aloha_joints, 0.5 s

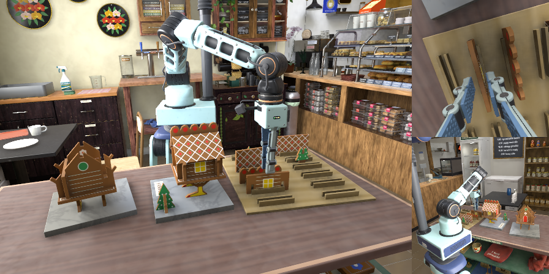R joints -1 61 53 73 -48 69 -42, 565 294 99, 0 0 -100, -99 -13 0, 22. Torso joints 410. Base. Camera 1284 114 427, -95 0 -31, 1 100 -4
[-0.015, 1.061, 0.923, 1.267, -0.839, 1.207, -0.731, 0.16, 0.410, 0.000, 0.000, 0.000]

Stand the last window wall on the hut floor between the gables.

[-0.028, 1.102, 0.890, 1.277, -0.859, 1.152, -0.719, 0.16, 0.410, 0.000, 0.000, 0.000]
